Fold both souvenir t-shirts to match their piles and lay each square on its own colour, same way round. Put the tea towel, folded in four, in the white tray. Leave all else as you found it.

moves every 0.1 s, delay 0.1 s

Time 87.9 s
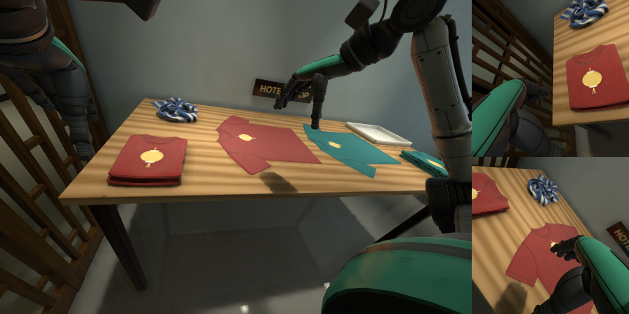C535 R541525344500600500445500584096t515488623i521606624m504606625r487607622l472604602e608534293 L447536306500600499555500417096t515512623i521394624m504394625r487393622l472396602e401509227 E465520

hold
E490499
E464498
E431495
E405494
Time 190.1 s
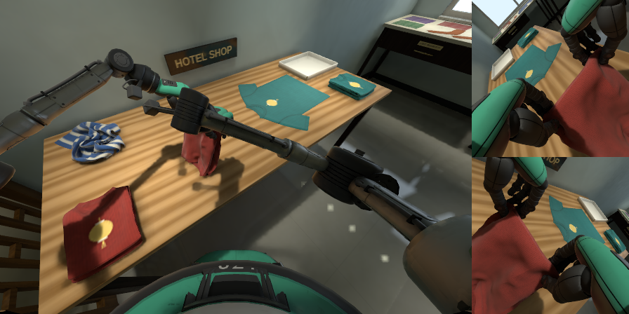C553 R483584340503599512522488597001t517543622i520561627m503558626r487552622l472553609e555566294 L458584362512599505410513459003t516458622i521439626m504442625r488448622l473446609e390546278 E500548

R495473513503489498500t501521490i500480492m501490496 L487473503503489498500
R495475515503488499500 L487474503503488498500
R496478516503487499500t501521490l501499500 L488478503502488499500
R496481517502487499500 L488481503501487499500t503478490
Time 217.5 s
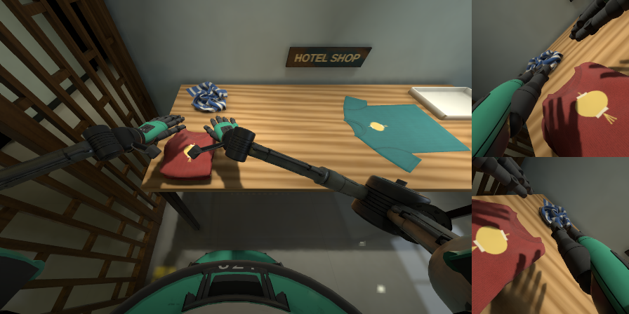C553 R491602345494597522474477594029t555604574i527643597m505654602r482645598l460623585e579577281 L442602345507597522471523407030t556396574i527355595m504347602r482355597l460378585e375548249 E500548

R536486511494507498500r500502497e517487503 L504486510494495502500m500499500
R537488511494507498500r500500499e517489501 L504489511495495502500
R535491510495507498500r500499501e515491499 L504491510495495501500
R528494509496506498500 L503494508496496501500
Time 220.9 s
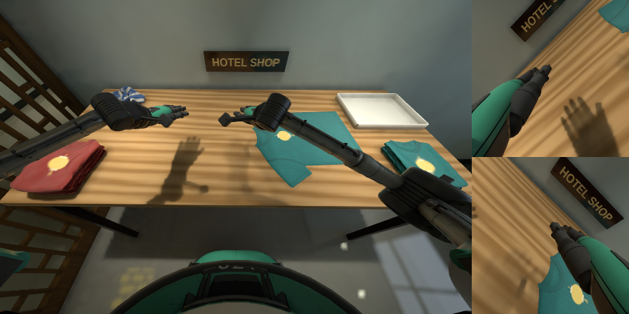C553 R511596351499599512486488598030t555604574i527644597m505654602r482645598l460623585e592571281 L444597351502599512479512403031t556396574i527355595m504346602r482355597l460378585e383552259 E500548

B509433501
B508436500
B508439501
B507442501
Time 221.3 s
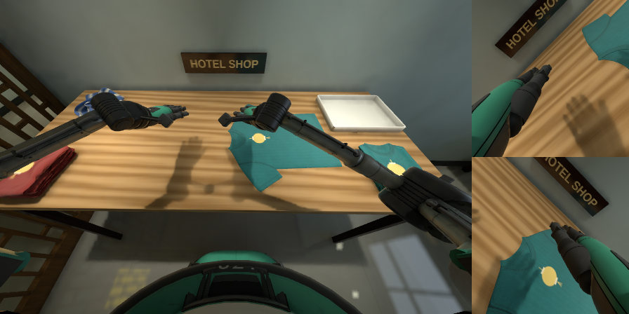C553 R511596351499599512486488598030t555604574i527644597m505654602r482645598l460623585e591571281 L444597350502599512479512403031t556396574i527355595m504346602r482355597l460378585e383552258 E500548

B507446501
B506451500
B506456500
B505460500
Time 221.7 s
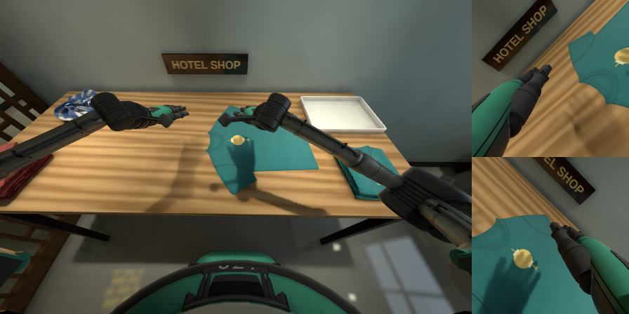C553 R511596351499599512486488598030t555604574i527644597m505654602r482645598l460623585e590571281 L444597350502599512479512403031t556396574i527355595m504346602r482355597l460378585e381552258 E500548

B504466501
B504471501
B503477500
B502483500
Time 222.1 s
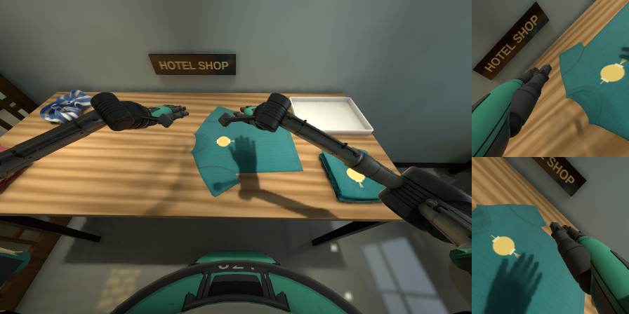C553 R511596351499599512486488598030t555604574i527644597m505654602r482645598l460623585e589571281 L444597351502599512479512403031t556396574i527355595m504346602r482355597l460378585e380552259 E500548

B501489500
hold
hold
hold
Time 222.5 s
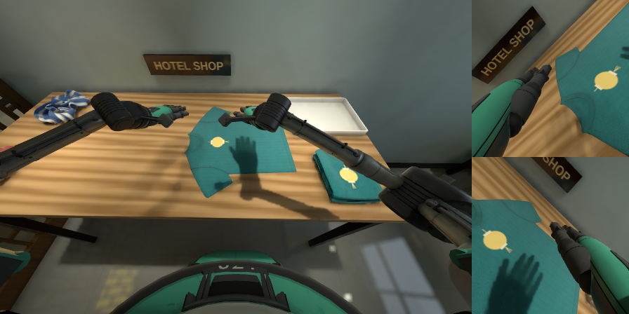C553 R511596351499599512486488598030t555604574i527644597m505654602r482645598l460623585e588571281 L444597351502599512479512403031t556396574i527355595m504346602r482355597l460378585e379552258 E500548

hold
hold
hold
hold
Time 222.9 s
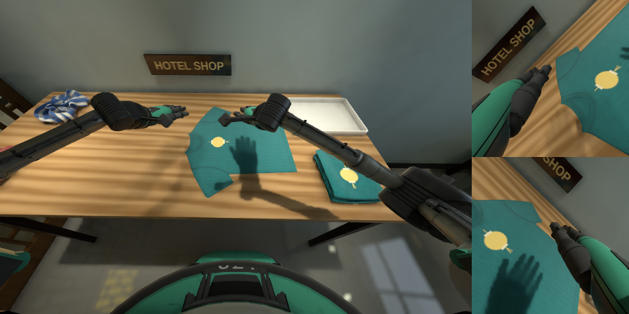C553 R511596351499599512486488598030t555604574i527644597m505654602r482645598l460623585e589571281 L444597351502599512479512403031t556396574i527355595m504346602r482355597l460378585e380552258 E500548

hold
Li499502502m500499498
Lt507505502i499505505m500500499
Lt521527516i497514514m500505505r501504505l500500501
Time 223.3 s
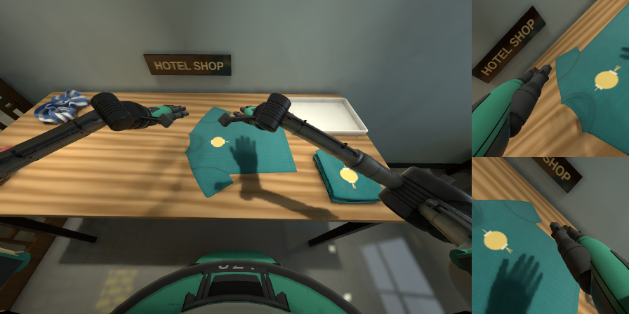C553 R511596351499599512486488598030t555604574i527644597m505654602r482645598l460623585e589571281 L444597351502599512479512403030t556396574i527356597m504347603r482355597l460378585e380552258 E500548

Lt517556535i496526521m500525517r502512512l503504505
Lt489581545i496526520m500538519r504528520l507511512
Lt443590533i497524514m500538513r504525517l509512512
Lt447559517i498514507r503523511l508513511
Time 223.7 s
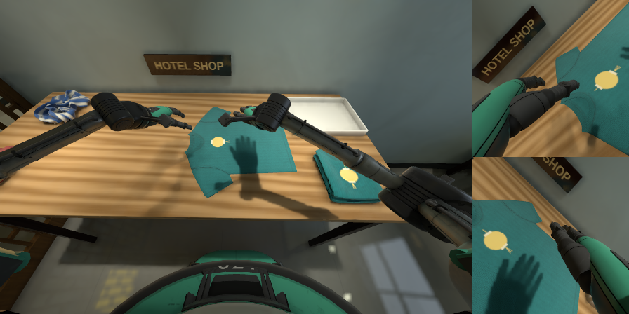C553 R511596351499599512486488598030t555604574i527644597m505654602r482645598l460623585e589571281 L444597351502599512479512403066t567463616i522383619m504380623r485375614l465384593e380552258 E500548

Lt462534500r502514505
Lt487513497
Lt493507498r500503501l501502501
Rt508495503i499497504m500498502
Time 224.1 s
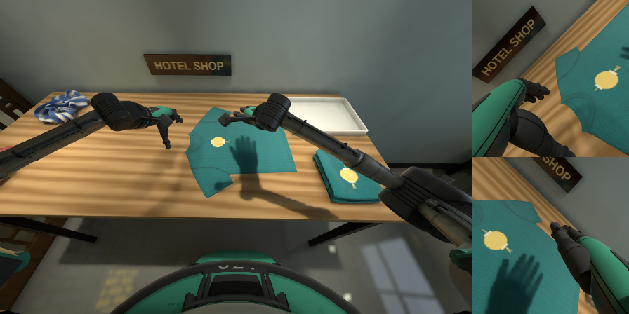C553 R511596351499599512486488598030t555604574i527644597m505654602r482645598l460623585e589571281 L444597351502599512479512403096t518511623i521394624m504393625r488393621l471395602e380552258 E500548

Rt522473517i497487514m500490510r501496504l500499501
Rt518443535i495473522m499474518r502486512l503497505
Rt488418545i496472520m499468518r504475519l507490511
Rt443410533i497476514m500469513r504471518l510483515
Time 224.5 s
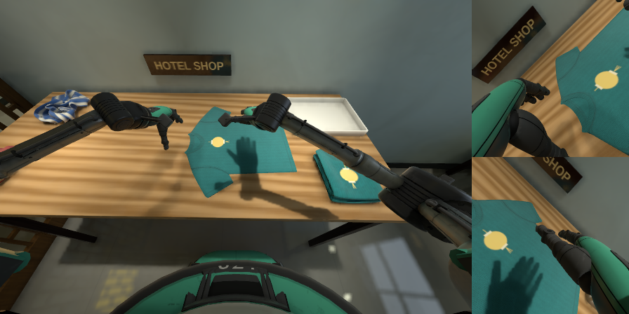C553 R511596351499599512486488598049t577566599i523625615m504635617r484635606l462621588e589571281 L444597351502599512479512403096t515513623i521394624m504393625r487393622l472396602e380552258 E500548

Rt447442516m500481506r503479511l508489510
Rt462467500i499493503m500487502r501486505
Rt486487497l502496503
Rt493493498r500497501l501498502
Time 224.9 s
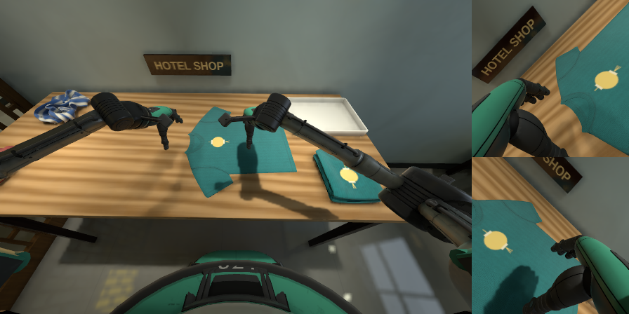C553 R511596351499599512486488598096t520492624i521606624m504608625r487608621l471606601e589571281 L444597351502599512479512403096t515513623i521394624m504393625r487393622l472396602e380552258 E500548

R502500501t497507500i500496501m500495500r500495500l501497502 L501500501t500496501i500504501m500505500r500504500l500503502
R505500505t499512501i500490501m500490500r500490500l501493504 L502500505500499500500t500490501i500510501m500511500r500510500l500507504
R510500511499501500500t500511501i500488501m500487500r500488500l501491505 L504500510499497500500t500489501i500512501m500512500r500512500l501508505
R515500517499502500500t500511500i500488500m500487500r500488500l500491504 L507500514499496500500t499487500i500512500m499512500r500511500
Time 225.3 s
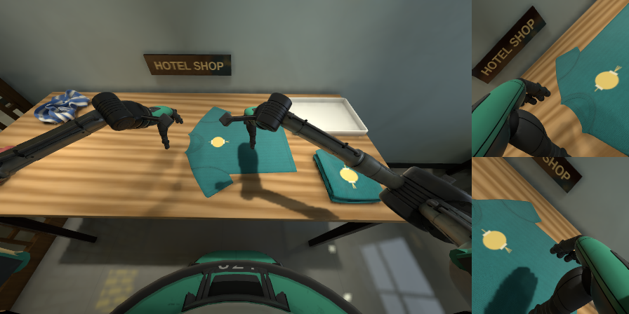C553 R513596352499599512486488598086t515498624i521598626m504600625r487599621l472599605e589570281 L444597352502599511480512403089t516506624i521402625m505401625r487400622l472400605e381554261 E500548

R519500520499503500500t500512500i500489500m500488500r500488500l500490503 L507500518499495500500t499487500i500512500m499512500r500512500l501506503
R520500521499502500500t500512500i500489500m500488500r500488500l500489502 L508500519499495500500t500487500i500512500m500512500r500512500l500507503
R519501520499502500500t500503500i500499500m500499500r500494500l500496500 L508500519499495500500t500497500i500501500m500501500r500507500l500510502
R519501520499502500500t500511499i500495500m500497500r500495500l499498499 L508501518499496500500t501489500i500505500m500502500r500506500l500510501
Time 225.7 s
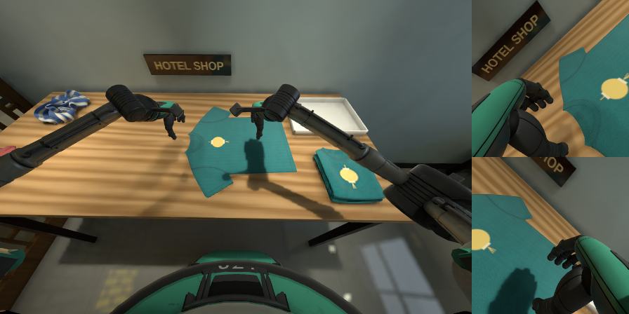C553 R521597360500600510489490599058t515511624i521584626m504584625r487584622l473582611e591569281 L448597359501600510487510401059t515490624i521417625m504416625r487415622l472409609e387558268 E500548

R519501521499502500500t500502500m500496500r500497500l499506498 L507502519499496500500t500497500m500504500r500503500l500501500
R519502521499502500500t500502500m500495500r500497500l499504498 L507503519499495500500t500496500m500505500r500503500l500502500
R519503521499502500500t500501500m500499500l500499499 L508502520499495500500i500501500m500501500l500503500
R519503521499502500500t500512499i500494500m500498500 L508502520500496500500t500488499i500506500m500502500l500504500
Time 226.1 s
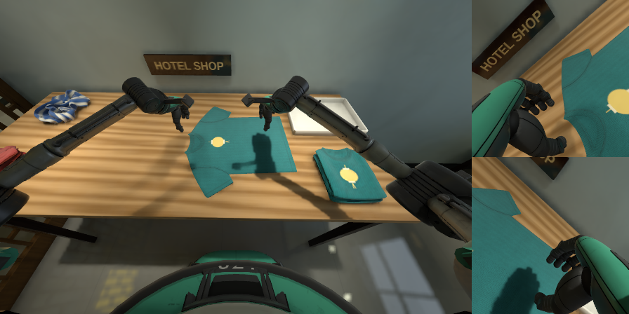C553 R529597369500600508492492599051t515515624i521580626m504581625r487581622l472586609e591567282 L451598368501600507494508400051t515486624i521420625m504419625r488419622l473416609e395561275 E500548

R518503521499502500500t500501500i500499500m500499500 L507504519499496501500t500499500i500501500m500501500
R517503521499502500500t500496500m500498500 L506505519499496501500t500503500m500502500
R517504522 L507505520499497500500
R518505522499501500500 L507506521499497500500t500503500
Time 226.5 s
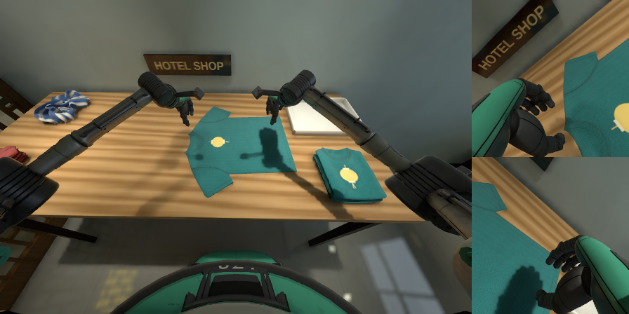C553 R536599378500600506495494600048t515517624i521579626m504580625r487580622l473582609e589565285 L454600376500600506500506400048t515484624i521421625m504420625r488420622l472418609e403562282 E500548

R518507522499502500500 L507507521
R516508521e494493508 L506507521500498500500
R515509521499501500500 L506510520499499500500
R514512520499500500500 L505513519499499500500
